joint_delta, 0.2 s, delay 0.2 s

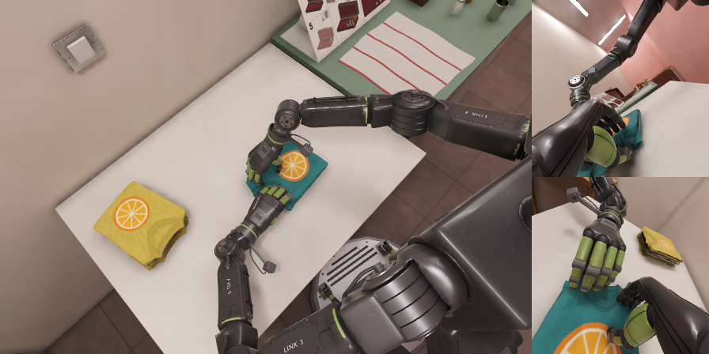R joints 68 -15 -83 37 95 -60 -47, 477 192 28, -10 -7 -99, -2 100 -7, 46, tips 15 16 124, 21 77 125, 3 77 126, -12 78 121, -28 79 109. L joints 8 62 -39 94 -21 48 64, 381 205 34, 23 -66 -72, -25 67 -70, 30, tips 15 -24 124, 21 -69 125, 4 -70 125, -13 -67 122, -27 -69 109. Torso joints 434. Base. Camera 109 400 942, 37 -20 -91, -55 -84 -4

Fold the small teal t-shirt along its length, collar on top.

R500499500499500500499501t500500500i500500500m501500499r500500500l500500500 L496501503493504508494491t500496499i500504500m500505500r500505500l500505500 B500500500
